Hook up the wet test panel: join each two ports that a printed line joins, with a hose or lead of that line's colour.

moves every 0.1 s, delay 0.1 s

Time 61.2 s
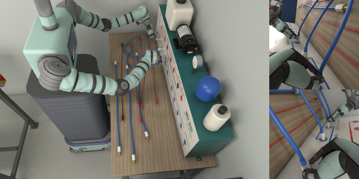C556 R546733462556583502497500600009t513524604i513555605m505536561e483688378 L539735525553584504493500600000t515467604i513450605m506462553e449703522

Rt500499500
R499499499t501501500 L501498499
hold
hold
R493503499500497500500
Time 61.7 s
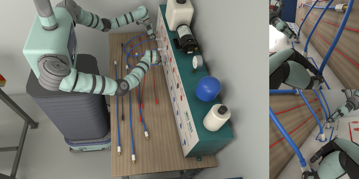C556 R545733462557582502497500600012t513522604i513557605m505536562e482689378 L539735525554584504493500600000t515467604i513450605m506462553e449703522

R488507499500494501500
R491505499
R497501499500499500500
R499499499
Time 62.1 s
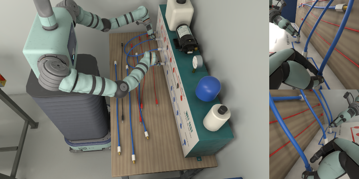C556 R542736462556583505492500600012t513522604i513557605m505536562e482690377 L539735525554584504493500600000t515467604i513450605m506462553e449703522

hold
Rt500502500i500497500
Rt500505500i500495500
hold
Rt500504500i500495500
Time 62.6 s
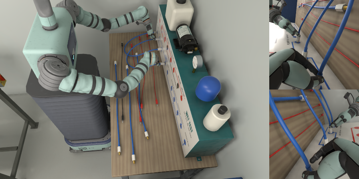C556 R542736462556583505492500600008t513524604i513554605m505536562e482690377 L539735525554584504493500600000t515467604i513450605m506462553e449703522

Rt500504500i500495500
Rt500504500i500495500
Rt500504500i501494500
Rt500499500
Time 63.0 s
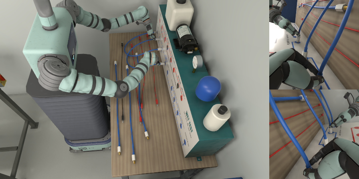C556 R542736462556583505492500600002t513528604i513549606m505536562e482690377 L539735525554584504493500600000t515467604i513450605m506462553e449703522

Rt500505499i501494498
Rt501511496i502489495m500500498
R500499499t502518494i503484493m500500497
R504499499
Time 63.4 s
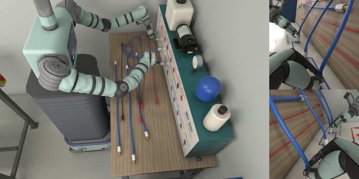C556 R542736462556583505492500600000t513529604i514547606m505536561e482690377 L539735525554584504493500600000t515467604i513450605m506462553e449703522

R507499499m500500497
R509500499m500500497
R512501499
R514501499m500500497
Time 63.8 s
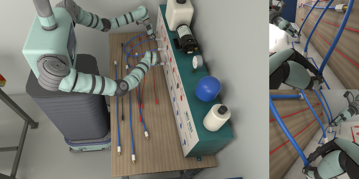C556 R544735463556583505492500600000t518530604i521547606m505537557e482688379 L539735525554584504493500600000t514467604i513450605m506462553e449703522

R514502499
R513502498
R512502498m500500498
hold
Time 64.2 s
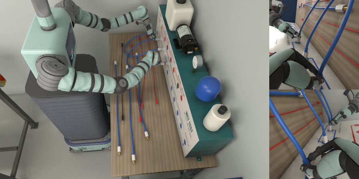C556 R545735463555583505492500600000t523530604i522547606m505537555e482687381 L538734525554584504493500600000t514467604i513450605m506462553e449703522

hold
R514501498
R516500498m500501499
hold
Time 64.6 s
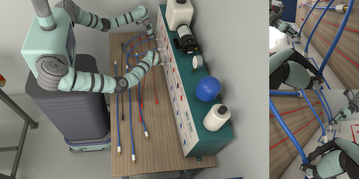C556 R546735463555584505491500600000t524531604i522548606m505537554e483687381 L538734525554584504493500600000t514467604i513450605m506462553e449703522

Lt501488496i502512496
Lt500494498i501507498m500500501
Lt500495498i501506498m500501503
hold
R517501496 Lm500500503
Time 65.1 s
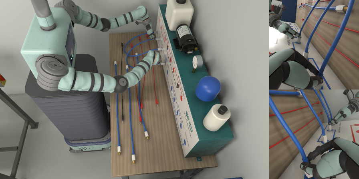C556 R546735463555584505491500600000t525532603i523549606m505538553e483687382 L538734525554584504493500600000t512466604i513450605m506463555e449703522

R519500495 Lm500500502
R504502500500500501500 L504501500t501495499m500500502
hold
L504502499
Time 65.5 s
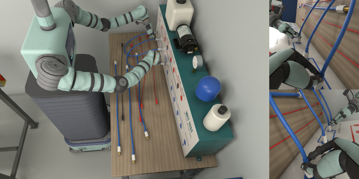C556 R546735463553585505491500600000t523531604i522548606m505538553e483687382 L539734525554584504493500600000t513463603i514453604m506463557e449703522

hold
hold
R506499498
R505498496
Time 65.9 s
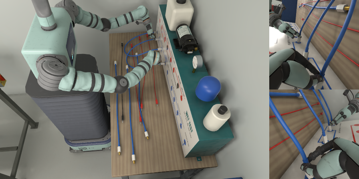C556 R546735463553585505491500600000t523531604i522548606m505538553e483687381 L539734525554584504493500600000t513463603i514453604m506463557e449703522

R505498496
hold
hold
R509500498
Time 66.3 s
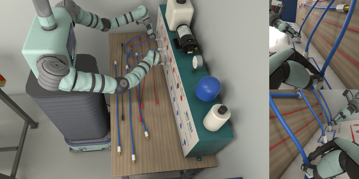C556 R546735462553585505491500600000t522532604i522548606m505538553e483687380 L539734525554584504493500600000t513463603i514453604m506463557e449703522

R513500497
R517500496
R516502497
R516502496
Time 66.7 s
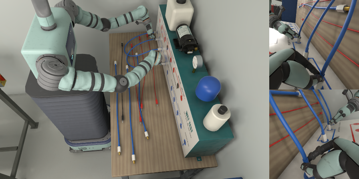C556 R547734462553585506490499600000t523532603i523549607m505538553e483686382 L538734525554584504493500600000t513463603i514453604m506463557e449703522

hold
hold
R509504497 L503502500t500502501i499495501m500500505
R502504497500501498500t491511496i493483493 L501502500i500498501
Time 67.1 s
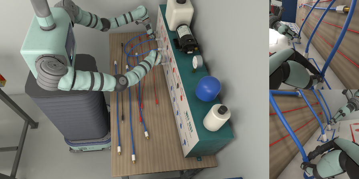C556 R547734462553585506490499600000t523533603i523550607m505538553e483686382 L538734525554584504493500600000t512463603i514452604m506463558e449703522

R497504498i493483493 L499501499t501497499i501503499m500500502
R493504498t493510497 L498500499i501505499m500500498
R495502498i497484494 L498500499
Rt499510497 L498500499m500500497
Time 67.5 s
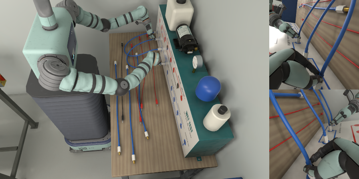C556 R545736462554584505491500600000t515532604i515549606m505538553e483688379 L538734525554584504493500600000t512464603i514451605m506463560e448704523

R499500498
hold
Rt501508497i502488496
Rt501503499i501496499 Lt501501500i500502499m500500501
Rt500499500i500501500 Lt501508501i500496500m500500502
Rt500498500 Lt501514501i499493500m499499503
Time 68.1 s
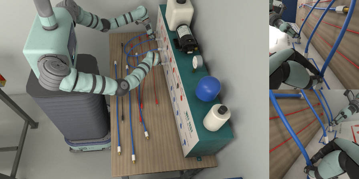C556 R545736462554584505491500600000t514532604i514550606m505538553e482688378 L538734525554584504493500600000t512464603i513451605m506463558e447704523

Rt500498500i500501500 Lt501514501i499492501m500500502
Rt500497500i500502500 Lm500500502
Rt500494500i499506499m500500501 L499498499t500504500
Rt499492500i499508498m500500502 Lt500501500m500500501
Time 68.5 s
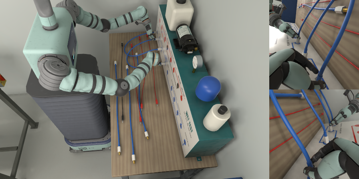C556 R545736462554584505491500600003t514529604i514552606m505538553e482688378 L538735525554584504493500600012t512478604i513443605m506463561e447704523

Rt499494500m500499506 Lm500500501
Ri499503499m500500505
R497496499i499499500m500500505 L498496499
R492488497i500498501m500500505 L493488497
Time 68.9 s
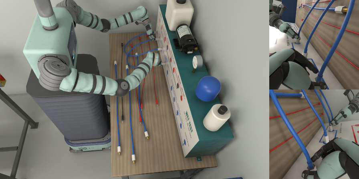C556 R545736462554584505491500600013t514522604i513559605m505537557e482688378 L538735525554584504493500600013t513478604i512443606m506463562e447704523

R487479493m500500502 L487479493
R479476485m500500502 L479476485
R472477478m500500501 L472477478i500501500
R469480473 L469479473
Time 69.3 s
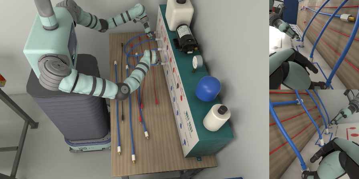C556 R540729459554584505491500600012t513522604i513557606m506537561e483689370 L532728522554584505492499600013t513478604i512443606m506463562e442707525

R470482473 L470482473
R482489483 L482489483
R494496495 L494496494
hold
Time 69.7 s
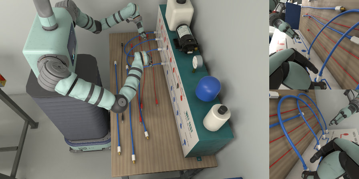C556 R528722449554584505491499600012t513522604i513557606m506537562e481691357 L521721512554584505492499600012t513478604i513444606m506463562e432710527

R500499500
hold
B499495500
B497485500
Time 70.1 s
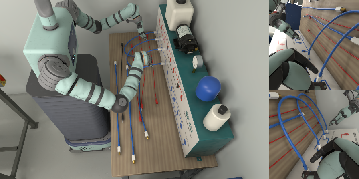C556 R528722449554584505491500600012t513522604i513557606m506537562e481691356 L521721512554584504493500600012t513478604i513444606m506463562e432710526

B495475500
B494466500
B492457500
B491450500
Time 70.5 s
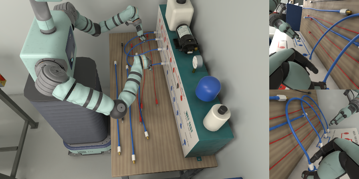C556 R527722436554584505491500600012t513522604i513557606m506537562e479691340 L519721500554584504493500600012t513478604i513444606m506463562e430710511

B490444500
B489440500
B488437500
B488436500
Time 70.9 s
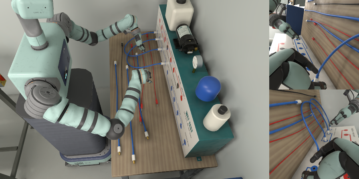C556 R524722410554584505491500600012t513522604i513557606m506537562e477691314 L517721474554584504493500600012t513478604i513444606m506463562e428710484

B488436500
B488438500
B489441500
B491446500
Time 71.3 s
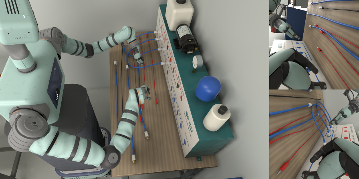C556 R521722381554584505491500600012t513522604i513557606m506537562e474691286 L513721445554584504493500600012t513478604i513444606m506463562e424710456

B492453500
B493462500
B494471500
B496480500
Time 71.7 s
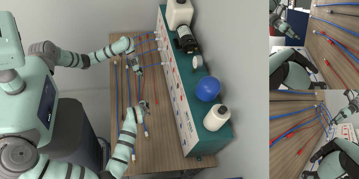C556 R519722361554584506491499600012t513522604i513557606m506537562e472691268 L512721424554584505493499600012t513478604i513444606m506463562e423710438

B498490500
hold
hold
hold
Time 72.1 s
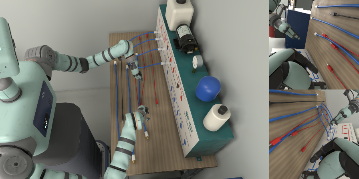C556 R518722358554584505491500600012t513522604i513557606m506537562e471691266 L511721421554584504493500600012t513478604i513444606m506463562e422710436

hold
hold
hold
hold
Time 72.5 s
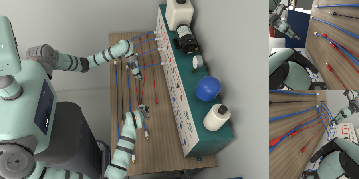C556 R518722358554584505491500600012t513522604i513557606m506537562e471691266 L511721421554584504493500600012t513478604i513444606m506463562e422710436

hold
hold
R499499499500501500500t499499501i500499500 L499498500500499500500t500499500
R498499498500507500500t499500501 L498498501500492499500
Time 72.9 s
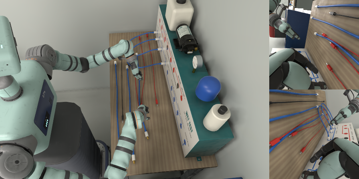C556 R519722358554584505491500600012t513522604i513557606m506537562e471691266 L511721422554584504493500600012t513478604i513444606m506463562e422710436

R497499497500514499500 L498499503500485499500
R497499496500517499500t500501500 L497499505500482499500
R497499497501517499500 L497500505500482499500
R497499497500517499500 L498500505500482499500e493510487
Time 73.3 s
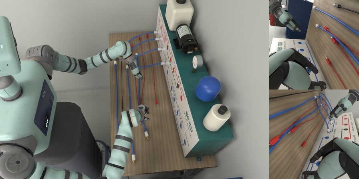C556 R518722357554584494512500599012t513522605i513556606m506537562e469695269 L510721424553584516471500596011t513478604i513444606m506463562e417714433

R498499497500518499500 L499499505500482499500e495510486
R498498496501518498500 L499499505501482499500e495509487
R498499496500517498500 L498500504500482499500e496508487
R498499497500517499500 L498499504500482499500e497508486
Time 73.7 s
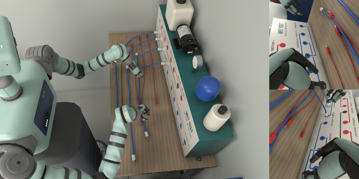C556 R517723355552583480538498592011t513522605i513556606m506537562e465701274 L510722427547583530445501584011t513478604i513444606m506463562e415718427

R497499497500517499500 L498499505501482499500e498507485
R498499496500517499500 L498500505501482499500e499507484
R498499496500517499500 L499499505500482499500e501506484
R498499497500517499500 L499499505500482499500e502506483
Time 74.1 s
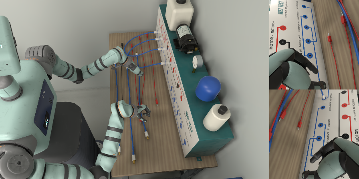C556 R517723354547583469558498581011t513522605i513556606m506537562e462704280 L509722430539582541427501568011t513478604i513444606m506463562e414721422

R498499497500517499500 L499499505500482499500
R498499496500517499500 L499499505500482499500
R498499496500517499500 L498499505501482499500
R499499497500517499500e496499518 L498500504501482499500e503501493
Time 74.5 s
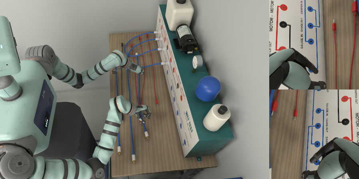C556 R516723352536582456580497560011t513522605i513556606m506537562e456707291 L509723433526582550409503542011t513478604i513444606m506463562e416723413

R499501497500517498500e500495515 L499502504500482499500e502500498
R499510497500516498500e501495513 L500510505500483499500e500500499
R498520497500516499500e501495511 L499519504501484499500e496501500
R498530496500516500500e503494509 L499530504501484499500e494502498
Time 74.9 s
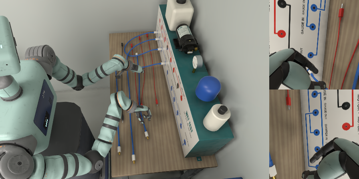C556 R515727351525582448592495538011t513522605i513556606m506537562e456705297 L508727436513582556401504516011t513478604i513444606m506463562e415724412

R498534497500514499500e505492508 L499535504500485499500e494501502
R499522497500508499500e505494505 L499522502500491499500e497500505
R499506498501503500500 L498505500500497500500e499499503
R499499499
